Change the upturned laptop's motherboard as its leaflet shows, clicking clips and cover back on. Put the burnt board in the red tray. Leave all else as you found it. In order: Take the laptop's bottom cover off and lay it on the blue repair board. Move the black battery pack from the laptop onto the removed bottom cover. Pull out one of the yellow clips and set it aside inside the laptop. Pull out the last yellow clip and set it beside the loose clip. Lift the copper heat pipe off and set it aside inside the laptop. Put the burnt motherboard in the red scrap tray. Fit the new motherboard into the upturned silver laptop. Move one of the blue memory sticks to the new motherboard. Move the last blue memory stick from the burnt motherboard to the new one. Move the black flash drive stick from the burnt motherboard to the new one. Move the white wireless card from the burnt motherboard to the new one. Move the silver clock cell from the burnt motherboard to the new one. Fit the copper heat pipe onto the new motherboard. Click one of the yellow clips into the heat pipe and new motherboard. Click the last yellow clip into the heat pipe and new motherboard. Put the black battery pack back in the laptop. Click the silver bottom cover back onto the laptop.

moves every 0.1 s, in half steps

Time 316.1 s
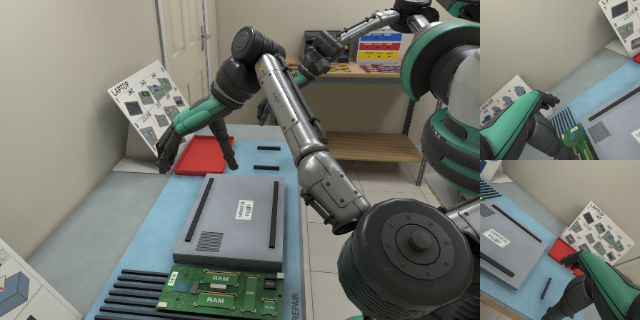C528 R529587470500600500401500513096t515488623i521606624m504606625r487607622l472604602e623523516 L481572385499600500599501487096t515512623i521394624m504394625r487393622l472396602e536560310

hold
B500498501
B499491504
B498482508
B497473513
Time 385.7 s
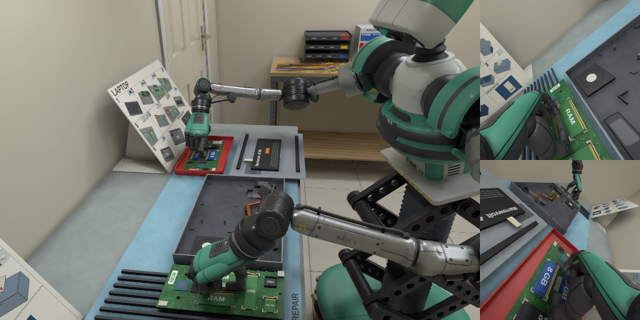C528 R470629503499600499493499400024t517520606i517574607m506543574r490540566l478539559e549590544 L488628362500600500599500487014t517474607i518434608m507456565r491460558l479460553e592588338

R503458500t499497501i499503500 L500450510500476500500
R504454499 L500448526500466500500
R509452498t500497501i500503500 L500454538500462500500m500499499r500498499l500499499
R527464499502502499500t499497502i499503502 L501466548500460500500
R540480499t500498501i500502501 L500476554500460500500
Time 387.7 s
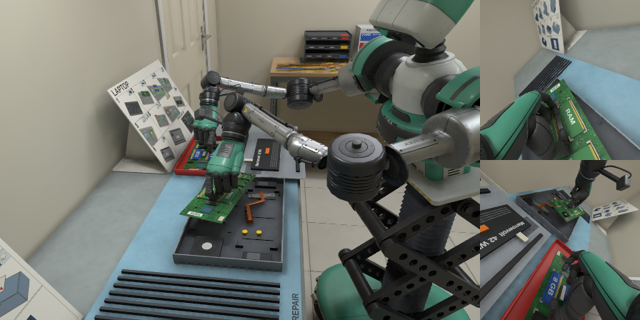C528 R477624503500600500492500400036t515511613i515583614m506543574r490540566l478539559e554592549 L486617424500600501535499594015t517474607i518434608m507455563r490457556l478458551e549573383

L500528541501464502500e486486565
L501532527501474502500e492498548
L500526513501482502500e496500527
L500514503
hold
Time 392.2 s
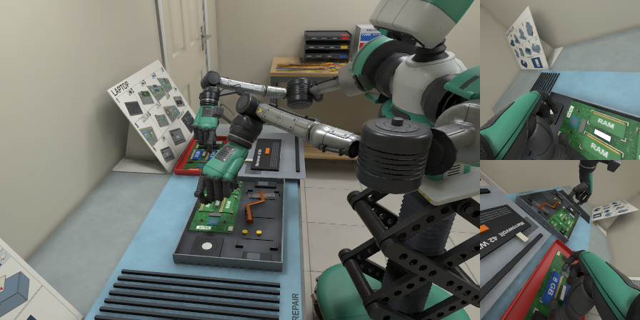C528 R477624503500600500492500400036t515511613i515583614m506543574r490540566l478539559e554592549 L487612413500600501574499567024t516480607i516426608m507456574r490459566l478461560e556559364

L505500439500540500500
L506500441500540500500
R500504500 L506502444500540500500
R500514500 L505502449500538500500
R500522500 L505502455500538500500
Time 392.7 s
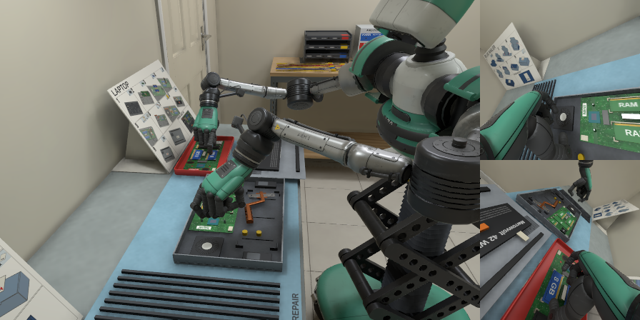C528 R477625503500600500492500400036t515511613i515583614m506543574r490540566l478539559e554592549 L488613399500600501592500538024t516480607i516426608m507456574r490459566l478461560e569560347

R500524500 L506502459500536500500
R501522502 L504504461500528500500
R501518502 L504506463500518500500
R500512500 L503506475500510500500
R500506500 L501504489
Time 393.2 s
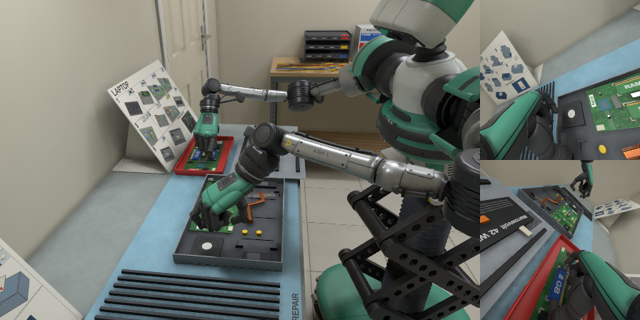C528 R477630503500600500492500400037t515511613i515583614m506543574r490540566l478539559e555594549 L489614390500600500598500520024t516480607i516426608m507456574r490459566l478461560e578561340

hold
L500500500
Rt501506494
hold
Rt499502500i500497500
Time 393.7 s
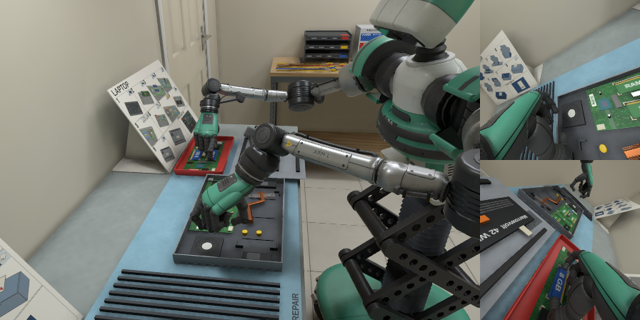C528 R477630503500600500492500400036t516513609i515586614m506543574r490540566l478539559e555594549 L489614390500600500598500520024t516480607i516426608m507456574r490459566l478461560e578561340

Rt499503503i501490499m500500498r500500499l501500499
Rt499505503i502485498m500500497r500500497l501500497
Rt500509500i502486498m500500497
Rt500511499m500500497r500500497
Rt500512498i501489498m500500497r500500497l501500498
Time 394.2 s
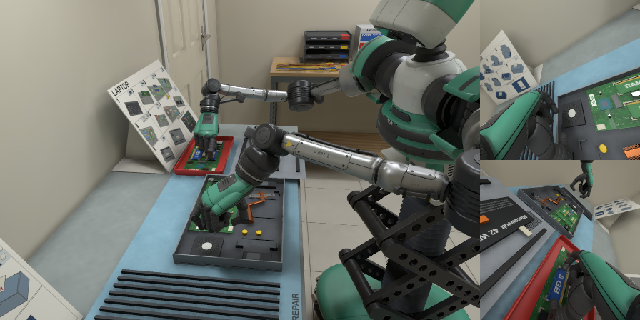C528 R477630503500600500492500400037t516511613i515583614m506543570r490540562l479539557e555594549 L489614390500600500598500520024t516480607i516426608m507456574r490459566l478461560e578561340

Rm500500497l501500498
hold
Rt500511498m500500497r500500497l500500498
hold
hold
Rm500500497r500501498l500501498
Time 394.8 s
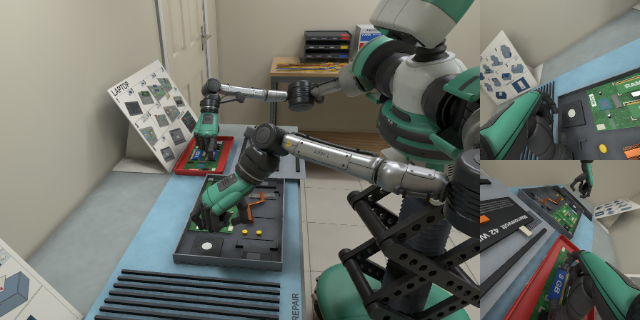C528 R477630503500600500492500400037t516512612i515583614m506543566r490540559l479539553e555594549 L489614390500600500598500520024t516480607i516426608m507456574r490459566l478461560e578561340

Lt500500501i500499502m499500501
Lt501504508i500492510m499500512
Rm500501499r499501499l500501499 Lt501515516i501480517m498486535
Lt500526516i505473514m499464547
Lt499527508i507478506m501442538
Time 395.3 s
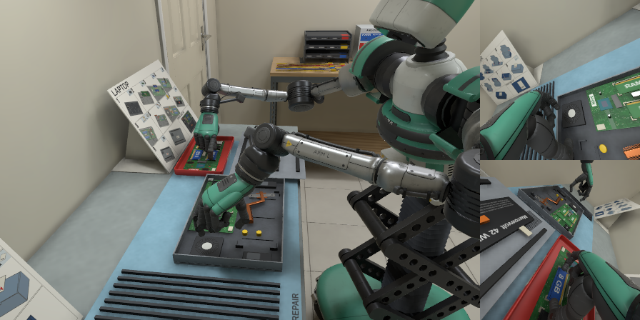C528 R477630503500600500492500400037t516512612i515583614m506544563r490541557l478541551e555594549 L489614390500600500598500520053t517494622i517406625m505445608r490459566l478461560e578561340

Rm500501499r500502499l500501499 Lt498517501m502451518
Lt498508498i504497499m502469503
Lt499503499
Li501498499m500496499
hold
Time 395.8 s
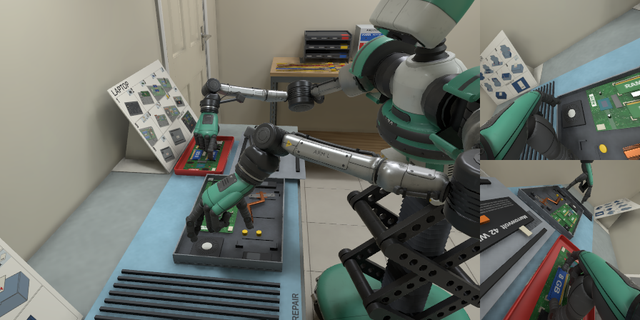C528 R477630503500600500492500400037t516512612i515583614m506545562r490543556l478542551e555594549 L489614390500600500598500520096t515512623i524398625m507394626r490459566l478461560e578561340

hold
hold
hold
R500490500 L500498500500504500500t500498501i500497499m500502500
R499474498 L500496500500510500500t500497501i500499499m500503500
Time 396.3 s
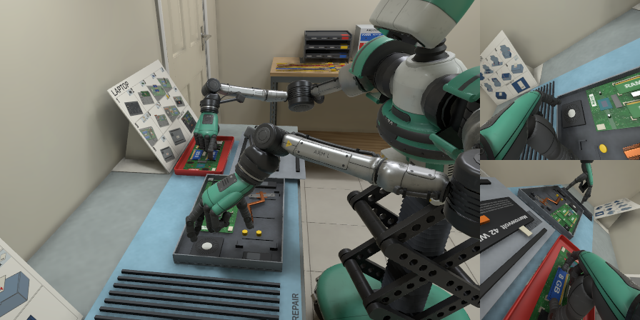C528 R477629503500600500492500400037t516512612i515583614m506545562r490543556l478542551e555594549 L489614390500600500598500519096t515512623i524398626m506394625r490459566l478461560e579561340

R503452487e494482505 L502492496500518500500
R507444471500502500500 L505490493500526500500t500496501i500500499m500503500
R514450437 L507490489500530500500t500495501i500497499e524492486
R519466405500502500500 L505494491500532500500t500491502i500498500m500504501r500500498l501500498
R522480387498502501500 L504496489502532499500t500496500i500499499m500505500r500501500l501500500
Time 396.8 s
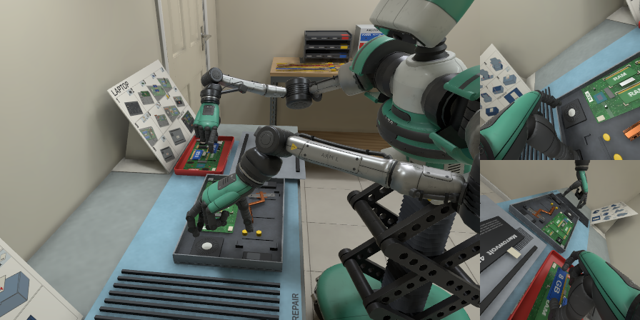C528 R479618492500600500490500400037t516512612i515583614m506545562r490543556l478542551e552591547 L490612388500600499600500498090t515505625i523401626m506399625r490459566l478461559e583560337

R522494384 L505500491502534499500t500496500m500505500
R522500384498502501500 L505498491501534502500i500502499m500504500
R522500384 L507498492501534502500t500497499i500503499m500505500
R522500384498502501500 L507498489502532499500t500497500i500504500m500505500
R522500384 L508498488502532499500t500496500i501505500m500505500
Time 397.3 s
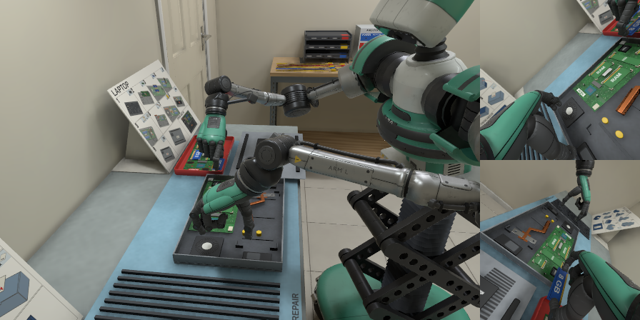C528 R485617462499600500489500401037t516512612i515583614m506545562r490543556l478542551e548595535 L491612386500600500595500469078t515499624i523405625m506406625r490460566l479461560e587561335

R521500386498502501500 L507498487500534500500t500496500i501505500m500504500
R521502386 L507500487500534500500t500496500i500504500m500505500
R519510392498502501500e484500441 L508500488500534500500t500496500i500505500m500504500
R517520404 L507500489502534499500t500498500i500501500m500501500e502500499
R513526436498504501500 L505500491502534499500t500493500i500504500m500503500r500499499l500500499
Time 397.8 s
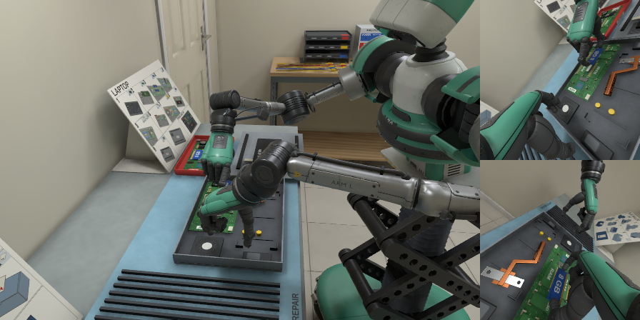C528 R490620435498600500487499401037t516512612i515583614m506545562r490543556l478542551e544595520 L493612383500600500582500442067t515494625i524411625m506412625r490460566l479461560e588562334

R508526465 L504498492500532500500t500496500i500504500m500505500r500499500l500501500
R502520490 L507500492500532500500t500496500i500505500
Rt501512498i501489499 L507500492500534500500t500496500i500505500m500505500r500500501
R500500500 L507502489500532500500i500505500m500505500
L507506489500530500500t500496500i500505500m500505500l500499500
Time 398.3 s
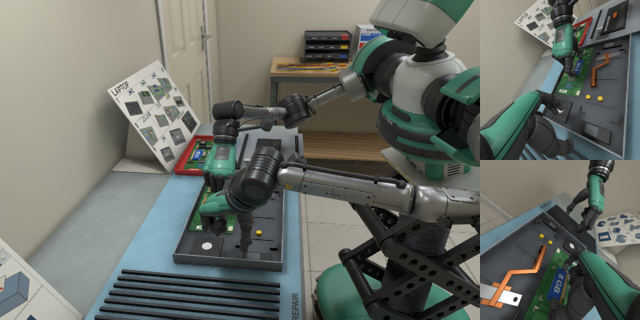C528 R491623430498600499486499401037t516512612i515584614m506545562r490543556l478542551e544597517 L494612380500600500562500422054t515488625i524418625m506419625r490460566l479462560e586563335

L504504492500522500500t500501500i500501500m500501500
L502504496500514500500t500496500i500502500m500502500r500500499l500499499
L502502499500506500500t500499500i500502500m500501500r499500500l501500500
Lt500497500m500502500l500501500
Lt500492499i500505500m500505499r500500498l500500499
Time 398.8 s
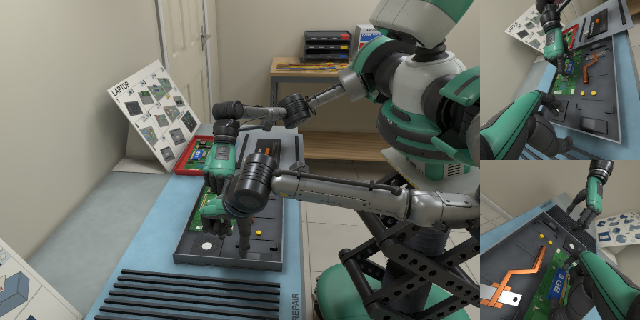C528 R491623430498600499486499401037t516512612i515584614m506545562r490543556l478542551e544597517 L495613379500600500553500415048t515485625i524422625m506422625r490460566l479461559e585564336

Lt500499500i500501500m500500499r501500500l500501500
R503500500 Lm500499500l501500500
R506506501501496502500 Lr500500501l500500501
R507512499501494502500
R506516501
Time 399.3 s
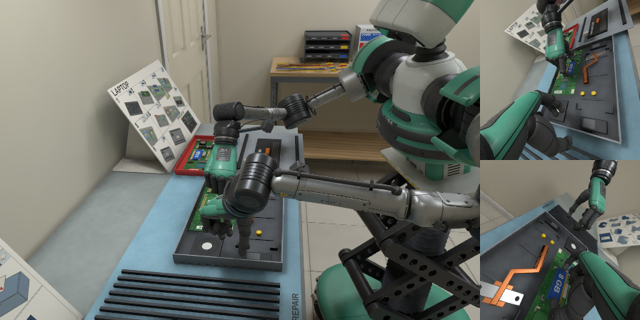C528 R492624430497600499488499401037t516512612i515584614m506545562r490543556l478542551e544597517 L495613379500600500553500415046t515484625i524423626m506422625r490460566l479461560e585564336

R503514500500498497500
R501512502
R500510500t500508498i501491499
R502504499t500503500i500497500
R502498499t500499501i500500501
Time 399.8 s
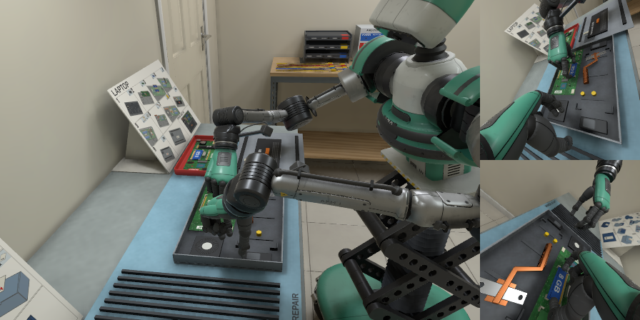C528 R493627430498600499489499401037t516512612i514584615m506545562r490543556l478542551e545598517 L495613379500600500553500415046t515484625i524423625m506422625r490460566l478461560e585564336

Rt500498503i500502503
R500498500t500498503
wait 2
R500488500
R500474503
R497460513t500499501m500499502r500499501l500499501
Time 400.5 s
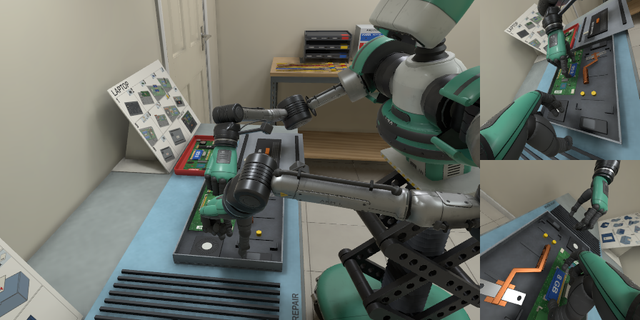C528 R492625430498600499489499401040t516510616i514586617m506545562r490543556l478542551e544597517 L495613379500600500553500415046t515484625i524423626m506422625r490460566l478461560e585564336

R491456528t499499500i500499499m500499506r500497503
R480462558i500498499m500500507r500498506l501498505
R470474584500498500500t499500500i501498500m500499510r500499509l501498508
R465488600t499500499i500499499m500500506r500500505l501499505
R462494603t500501500i501499500m500499504r500500504l500499504
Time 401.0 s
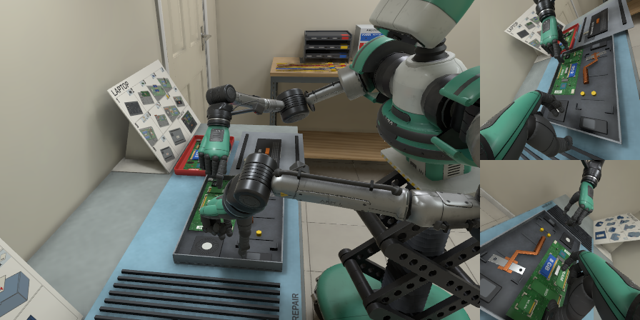C528 R487617445498600499490499401039t515510616i515584617m506543573r490540564l479539558e544594525 L495613379500600500553500415046t515484625i524423626m506422625r490460566l478461560e585564336

R462498603t500500499i500500499r500500502l500500502
R462498603m500500501
R463498604502500499500
R462498603i500499500
R462498603t500500499i500499499
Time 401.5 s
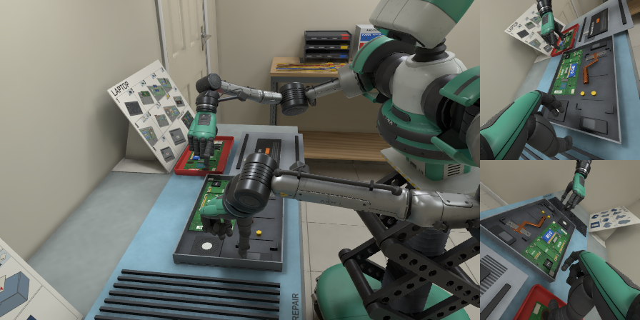C528 R477617472499600499490499400039t515510615i515584616m506544574r490540566l478539560e546592535 L495613379500600500553500415046t515484625i524423626m506422625r490460566l478461560e585564336

R462500603t500501500i500499500
R463500604t500501499i500500499
R464502601t500501500
R466512594502498499500t500500499i500500499
R470522581t500500499
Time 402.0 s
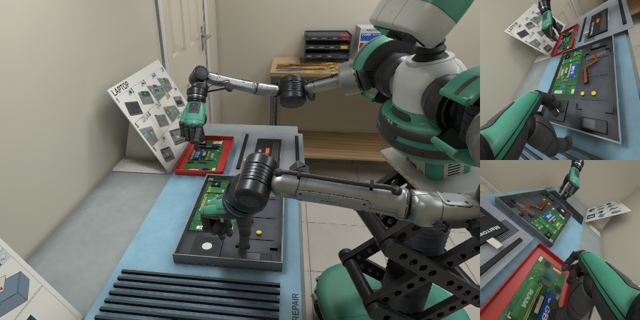C528 R467618497500600499491499400037t515511614i515583615m506544574r490540566l478539560e545586539 L495613379500600500553500415046t515484625i524423626m506422625r490460566l478461560e585564336

R480530552
R490528526
R498518510
R500506503
hold
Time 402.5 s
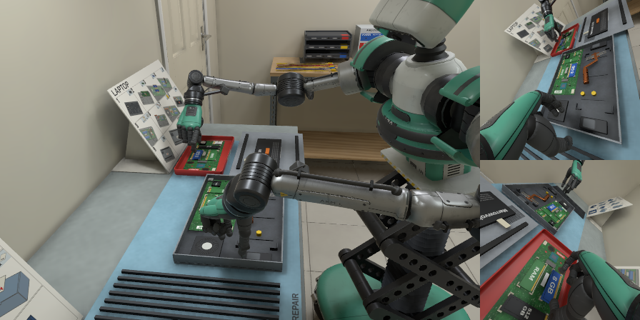C528 R465623505500600499492499400037t515511613i515583615m506544574r490540566l478539560e544585539 L495613379500600500553500415046t515484625i524423626m506422625r490460566l478461560e585564336

hold
R502510499
R500520497
R500526497
R500524497e504504505
R502522499e504504505
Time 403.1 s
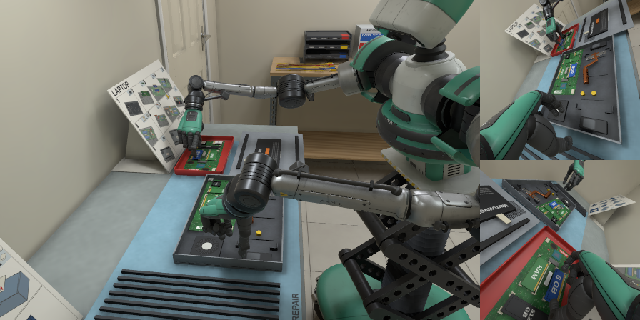C528 R465628504500600500491500400037t515511613i515583615m506544574r490540566l478539560e545586538 L495613379500600500553500415046t515484625i524423626m506422625r490460566l478461560e585564336

R500516500
R500508500
hold
hold
Rt500503496i500497496
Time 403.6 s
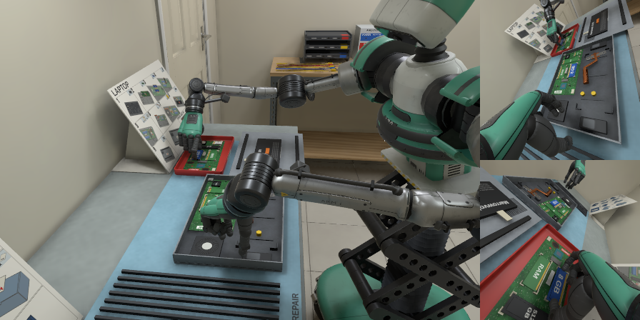C528 R465630504500600500492500400037t515511613i515583614m506544574r490540566l478539560e545587539 L495613379500600500553500415046t515484625i524423625m506422625r490460566l478461560e585564336

Rt501505494i501495493
Rt501503498i500499500
Rt500503502i501493502m500500499r500500499l501500499
Rt499506502i501488502m500500497r500500497l501500497
Rt499509501i501486500
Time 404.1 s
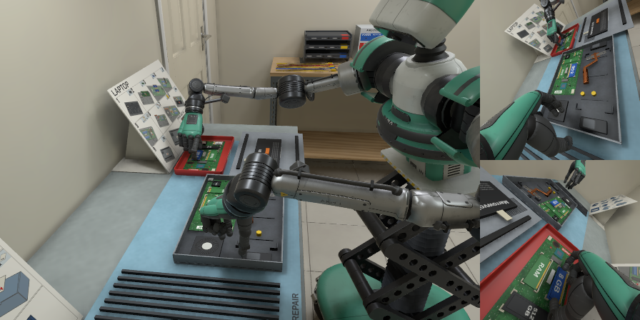C528 R465630504500600499492499400037t516511612i515584613m506544573r490540565l479539559e545587538 L495613379500600500553500415046t515484625i524423625m506422625r490460566l478461560e585564336

Rt500511499m500500497r500500497
Ri502488498m500500497r500500497l500500498
Rm500500497l501500498
Rm500500497r500500497l501501498
Ri501488497m500500497r500500497l500501498
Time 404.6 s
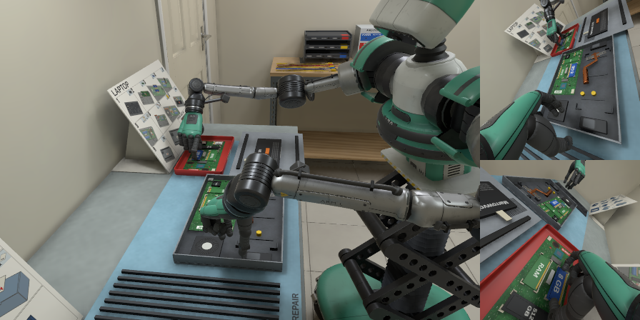C528 R465630504500600499492499400037t516512612i515583614m506544568r490540561l479540555e545587538 L495613379500600500553500415046t515484625i524423626m506422625r490460566l478461560e585564336

hold
R501494502m500500497r500501497l500500498
R501480502
R502460496m500500497l500501498
R505448483
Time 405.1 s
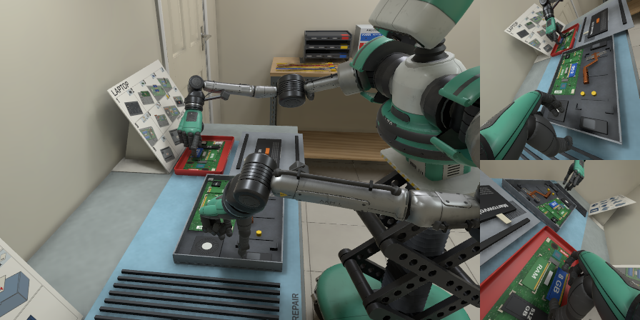C528 R465626504500600500491500400037t515511613i515583614m506544564r490541557l479540552e545586539 L495613379500600500553500415046t515484625i524423625m506422625r490460566l478461560e585565336

R509448454500502500500m500501498r499501499
R517458425500502500500
R520474404
R521488398498502501500t499511498r500502499
R520496394
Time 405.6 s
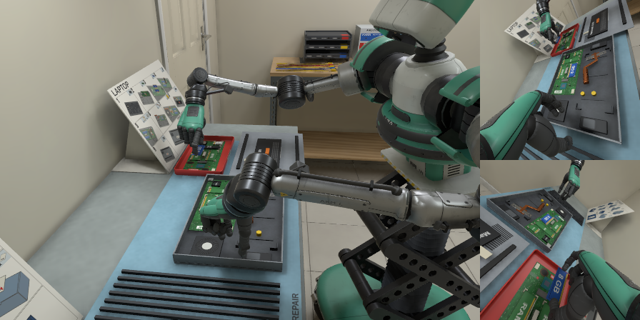C528 R468617485499600500490500401037t515511613i515583614m506545563r490542556l478541551e544587536 L495613379500600500553500415046t515484625i524423625m506422625r490460566l478461560e585564336

R521500396
R521500396e492506465
R521500396
R521498396498502501500
R521500396
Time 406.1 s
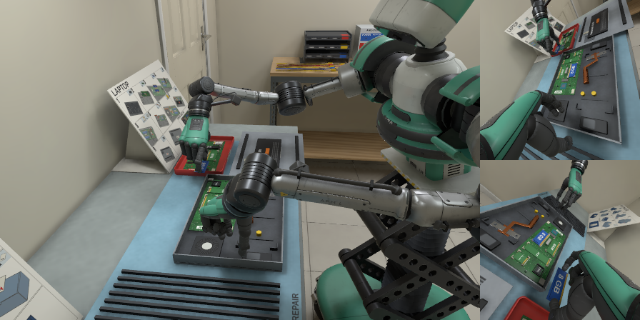C528 R474617459499600500489499401037t515511613i515583614m506545563r490543556l478541551e542589526 L495613379500600500553500415046t515484625i524423625m506422625r490460566l478461560e585564336

R520502397
R520504397
R519514405498502501500
R517522419
R510528448
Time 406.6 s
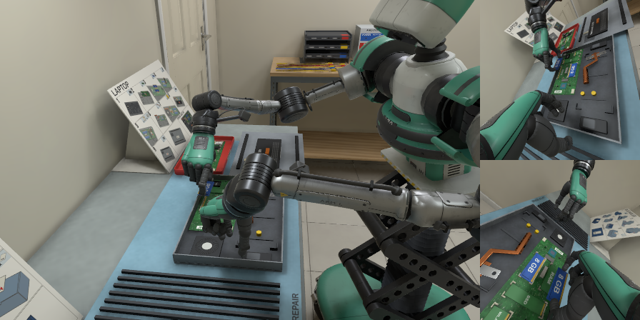C528 R479620434499600499488499401037t515511613i515583614m506545563r490543556l478541551e541590513 L495613379500600500553500415046t515484625i524423625m506422625r490460566l478461560e585564336

R506526475
R502516493
R502506499
hold
hold
R501506502
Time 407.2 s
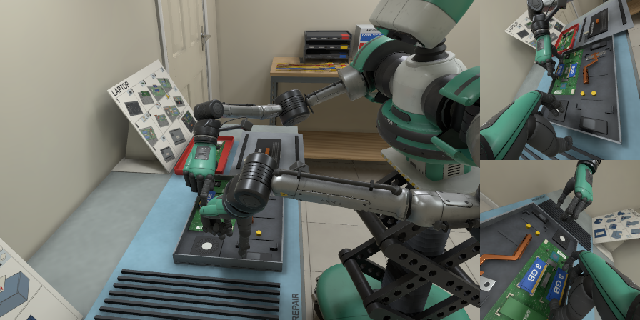C528 R480624431498600499488499401037t515511613i515583614m506545563r490543556l478541551e541592510 L495613379500600500553500415046t515484625i524423625m506422625r490460566l478461560e585564336

R504512505
R504514505
R501512502
R500510500
R502510499t500508499i501491499
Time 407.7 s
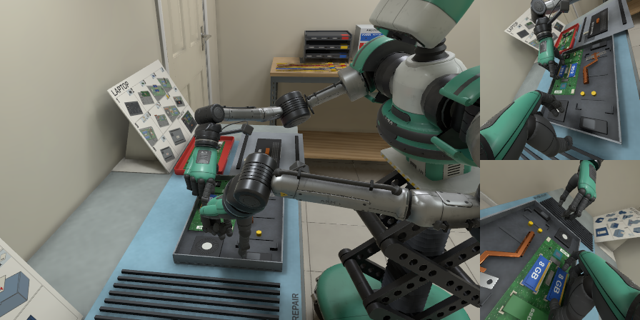C528 R480627431498600499488499401037t515511613i515583614m506545563r490543556l478541551e542593511 L495613379500600500553500415046t515484625i524423626m506422625r490460566l478461560e585564336

R500504500t500503500i500497500
R501498502t500499501i500501501
R501496502t500498502i500502502
Rt500498503i500502503
Rm500499504r500498504l500499502
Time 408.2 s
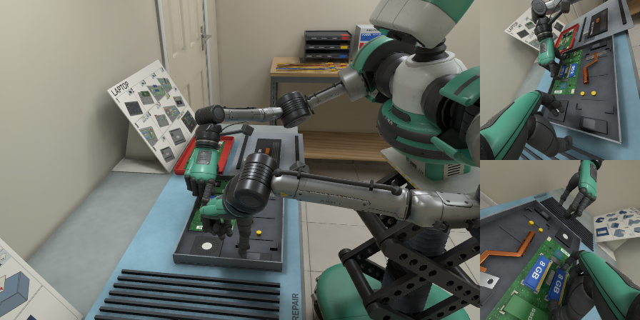C528 R480627431498600499488499401039t515510614i515585615m506545563r490543556l478541551e542593511 L495613379500600500553500415046t515484625i524423626m506422625r490460566l478461560e585564336

Ri500500501m500499506r500499503l500498505
R500496500r500499503
R500486500m500500505r500500502l501499504
R501474502t500501499i500498500m500500507r500498507l501500504
R500462513t500501498i500498498r500499503l501500502
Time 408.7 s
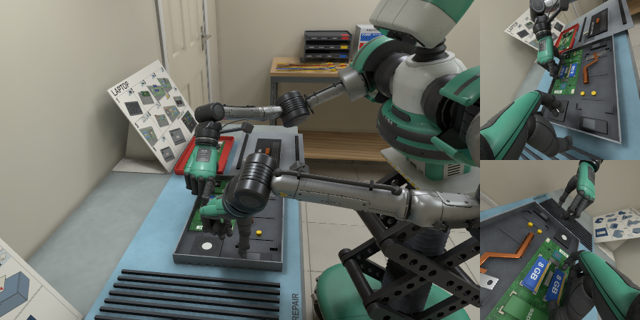C528 R480625431498600499488499401039t515509616i515585617m506544571r490541561l479539557e542593511 L495613379500600500553500415046t515484625i524423626m506422625r490460566l478461560e585564336

R498456530t500502496i500497496r500499505l500500502
R497462557t500502500i500498500r500500502e497488541
R494474579t501505499i501495499m500500498r500500501l500500499e501494556
R492488599502498499500t501503495i501497495m500500499r500500501l501500501e507500563
R491496607t500502499i500498499r499500500l501500500e513504564
